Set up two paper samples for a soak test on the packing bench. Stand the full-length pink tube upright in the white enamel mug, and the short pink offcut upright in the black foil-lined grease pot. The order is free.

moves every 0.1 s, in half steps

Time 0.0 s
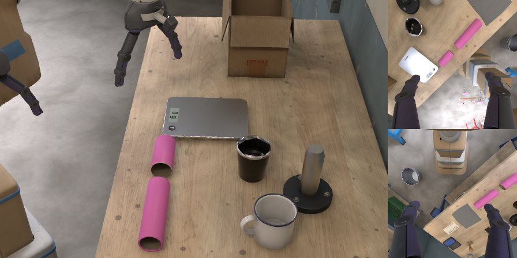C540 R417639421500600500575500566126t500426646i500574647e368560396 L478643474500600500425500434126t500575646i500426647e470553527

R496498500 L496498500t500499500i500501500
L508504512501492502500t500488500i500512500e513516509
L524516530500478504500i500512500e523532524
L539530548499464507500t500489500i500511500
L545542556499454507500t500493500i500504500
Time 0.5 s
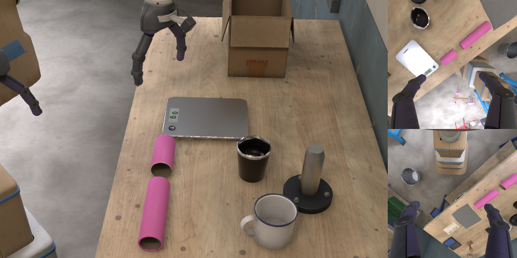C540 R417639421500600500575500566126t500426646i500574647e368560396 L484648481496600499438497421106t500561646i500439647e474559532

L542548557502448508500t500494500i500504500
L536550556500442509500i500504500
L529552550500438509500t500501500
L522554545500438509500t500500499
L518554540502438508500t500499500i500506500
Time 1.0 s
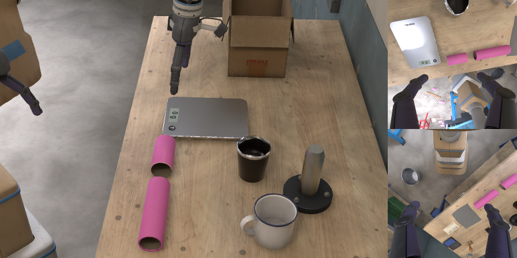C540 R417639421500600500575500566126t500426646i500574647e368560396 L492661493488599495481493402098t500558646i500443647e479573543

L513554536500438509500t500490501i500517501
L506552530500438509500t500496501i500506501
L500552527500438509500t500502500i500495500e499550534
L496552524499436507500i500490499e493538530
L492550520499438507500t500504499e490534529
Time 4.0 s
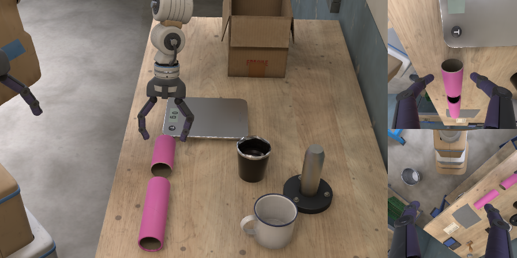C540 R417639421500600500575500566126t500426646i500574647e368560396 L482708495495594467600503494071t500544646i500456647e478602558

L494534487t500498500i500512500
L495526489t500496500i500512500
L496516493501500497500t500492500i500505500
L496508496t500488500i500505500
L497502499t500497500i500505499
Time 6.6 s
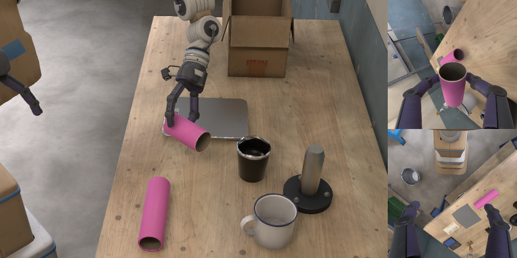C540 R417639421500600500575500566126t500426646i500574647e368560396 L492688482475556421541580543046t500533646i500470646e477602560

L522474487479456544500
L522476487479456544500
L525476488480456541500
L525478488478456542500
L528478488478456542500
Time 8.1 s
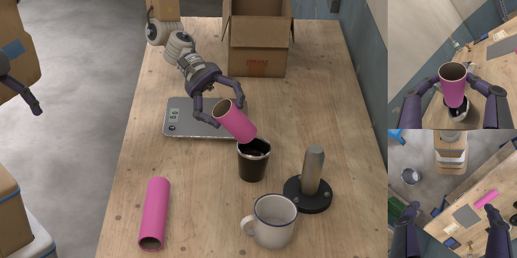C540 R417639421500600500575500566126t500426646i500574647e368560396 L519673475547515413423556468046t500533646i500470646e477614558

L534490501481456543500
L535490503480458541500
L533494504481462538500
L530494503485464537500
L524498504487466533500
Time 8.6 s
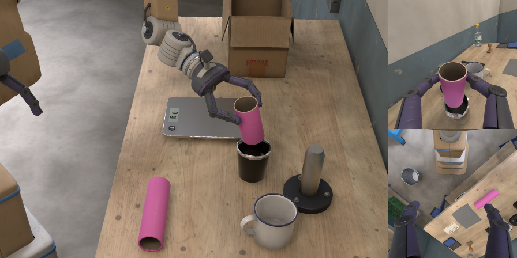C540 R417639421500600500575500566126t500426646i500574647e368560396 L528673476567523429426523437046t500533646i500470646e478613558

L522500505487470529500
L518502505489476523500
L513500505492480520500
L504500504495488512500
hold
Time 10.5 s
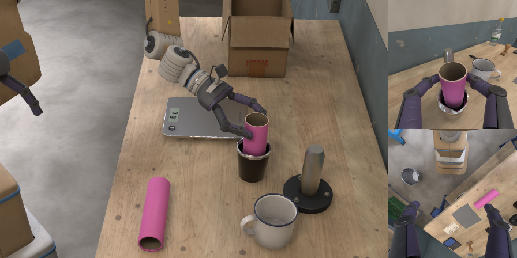C540 R417639421500600500575500566126t500426646i500574647e368560396 L534686476576532443440500420046t500533646i500470646e479622555

L496542500
L495524503
L496510502
hold
hold
hold
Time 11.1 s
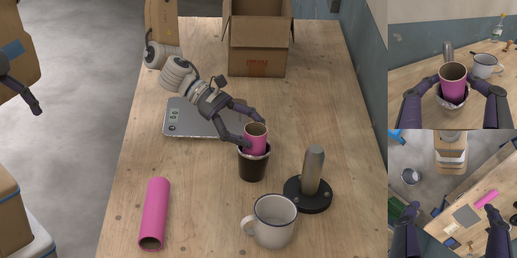C540 R417639421500600500575500566126t500426646i500574647e368560396 L533691476576532443440500420046t500533646i500470646e478627553

L496496500t500495499i500508498
L494496501t500499500i500501500
L493496504t500502500i500498500
L491494504t500504500i500496500
L483488511t500510500i500489500
L470484517t500522500i500476500
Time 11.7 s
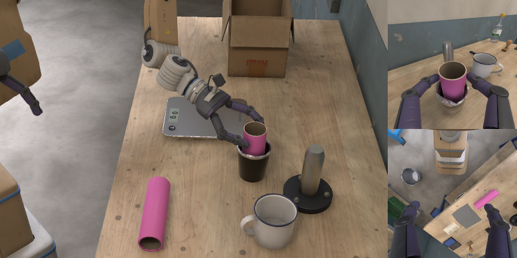C540 R417639421500600500575500566126t500426646i500574647e368560396 L532690477576532443440500420056t500538646i500465646e478626554

L453480526500502500500
L438484528499506503500t500512500
L421498521499518512500
L411512506500532518500
L406526486506544521500
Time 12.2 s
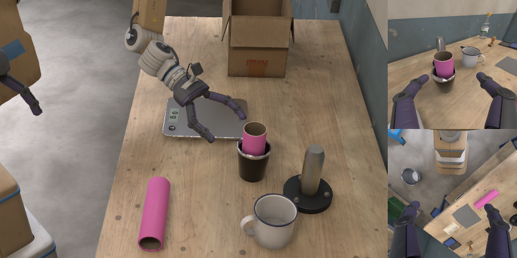C540 R417639421500600500575500566126t500426646i500574647e368560396 L515689482566538435431495428096t500557646i500444647e476619558

L406536468511552522500
L406538455515556517500
L409534447517560512500
L415526446519560506500
L422522447519558502500
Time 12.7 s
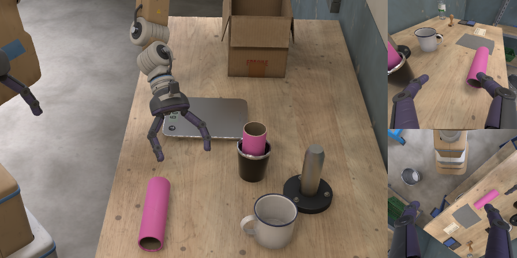C540 R417639421500600500575500566126t500426646i500574647e368560396 L492699471525553419406492466096t500557646i500444647e477615558

L436518451516552496500
L452514457513546494500
L468512462510540493500
L480512470508532494500
L489506483504520496500
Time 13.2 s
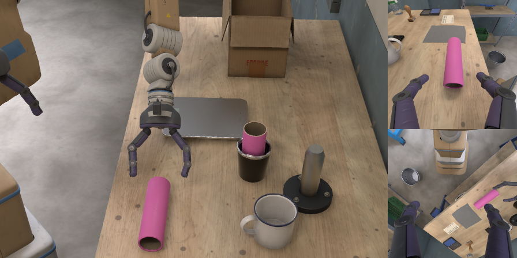C540 R417639421500600500575500566126t500426646i500574647e368560396 L480704460497561421400499503096t500557646i500444647e479620555

L495500494504508498500
hold
hold
L496512482t500493500i500506500
L494528465t500487500i500512500e508540471
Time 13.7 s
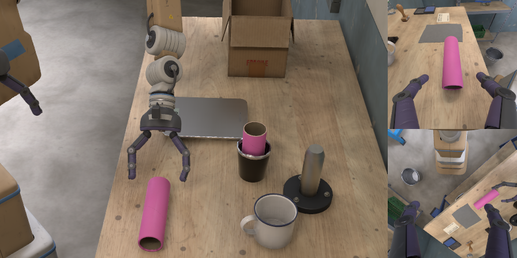C540 R417639421500600500575500566126t500426646i500574647e368560396 L480705458495563422400500507094t500555646i500445646e480622553

L495534458i500512500e509546464
L496530460i500512500
L493524468500500500500t500497500i500512500
L495516476t500497500i500512500
L497508486t500495500i500511500
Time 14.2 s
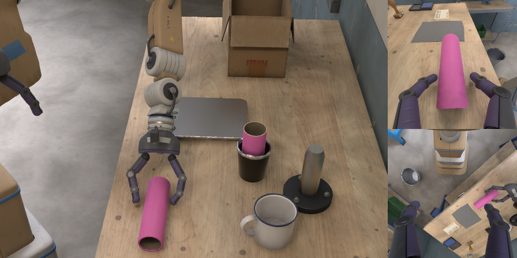C540 R417639421500600500575500566126t500426646i500574647e368560396 L479713449494562422400500507063t500543646i500463647e481631546

L497504490t500489500i500505500
L497502495t500492500i500501500
Lt500497499i500506499
L497498499t500495499i500514498
Lt500492498i500518496
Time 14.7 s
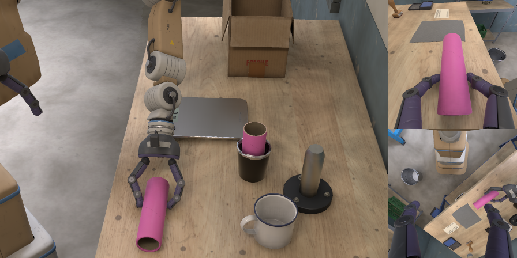C540 R417639421500600500575500566126t500426646i500574647e368560396 L479714448495562422400500507048t500535646i500471646e481633545

Lt500490498i500515496
Lt500488498i500514497
L496492500
L498476501
L504454500501502497500t500490498i500515496
L513438500505512487500
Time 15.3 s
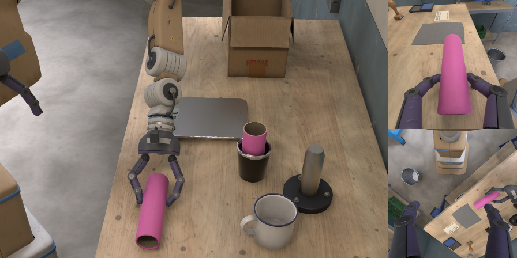C540 R417639421500600500575500566126t500426646i500574647e368560396 L479710448495563422400500507046t500534646i500472647e481630546

L521430498511524477500t500492498i500514496
L535424498515532468500t500492499
L547422497519538462500i500513497
L555426495522542458500t500490498i500514496
L559428493522542458500t500489498
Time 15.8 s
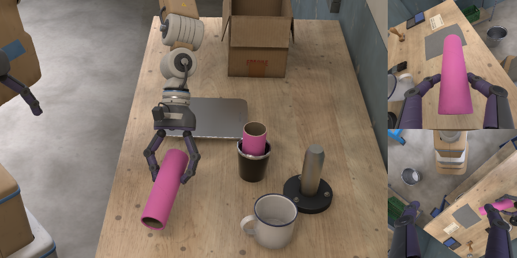C540 R417639421500600500575500566126t500426646i500574647e368560396 L489693447494574433410525536046t500535646i500472646e485620545

L563434491523542455500
L564438489523544455500i500515496
L562444485523544457500t500490498
L561448483523544457500
L561454483523542455500
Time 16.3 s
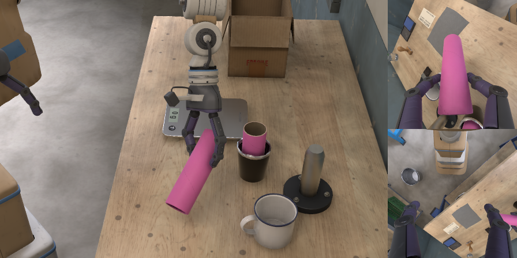C540 R417639421500600500575500566126t500426646i500574647e368560396 L507678445503586449445544571046t500535646i500472646e491616532

L560458481521542456500e518474433
L558460478523542455500e515470432
L557464476523542455500e512466434
L555468475523542455500e508466440
L554470473523542455500e504472445
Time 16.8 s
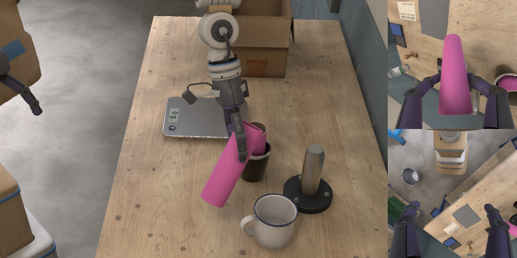C540 R417639421500600500575500566126t500426646i500574647e368560396 L523669440520590461493541591046t500535646i500472646e494608517

L551476472523542455500e505480451
L548480470521542456500e500486455
L541486471519540457500e500488464
L534490474517536462500e499494471
L527496478514532466500
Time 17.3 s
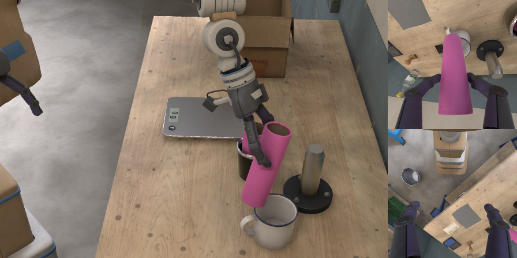C540 R417639421500600500575500566126t500426646i500574647e368560396 L536666433540585466538518591046t500535646i500472646e494604507

L521500479514528469500
L514502484512522474500
L509504487510518479500
L501502493505510488500
hold
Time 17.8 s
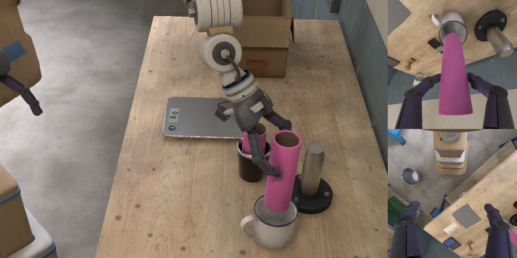C540 R417639421500600500575500566126t500426646i500574647e368560396 L541667429550580466556500583046t500535646i500472646e494605505

hold
hold
hold
L497508504497500499500
L498522505
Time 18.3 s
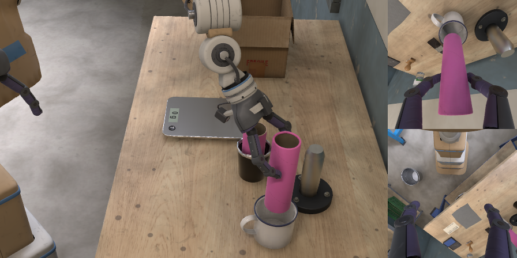C540 R417639421500600500575500566126t500426646i500574647e368560396 L541668429551579465556500583046t500535646i500472646e494606505

L496542506499500498500
L495556503
L496566500
L496568500
L496558500
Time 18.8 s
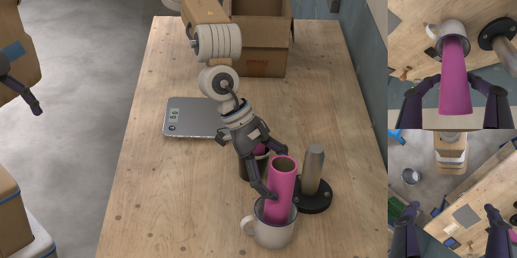C540 R417639421500600500575500566126t500426646i500574647e368560396 L541683429551579465556500583046t500535646i500472646e494613506

L495548503
L496532502
L496520502
hold
hold
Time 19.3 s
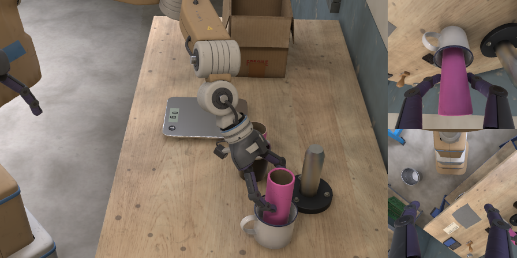C540 R417639421500600500575500566126t500426646i500574647e368560396 L541691429551578465556500583046t500535646i500472646e493618505

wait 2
Lt500495499i500507498
Lt500501500i500501500
L495496503t500502500i500498500
L493492504t500504500i500496500
L487482506t500510500i500486500
L482472509t500522500i500474500
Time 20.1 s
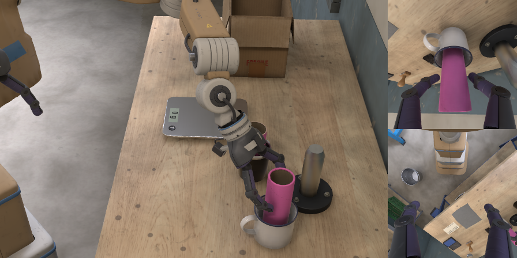C540 R417639421500600500575500566126t500426646i500574647e368560396 L540689430551579465556500583063t500543646i500463647e493617506

L474458515t500529500i500467500
L469446518t500526500i500469500
L463436520t500514500i500479499
L461428524t500507500i500489499
L459422525t500504500
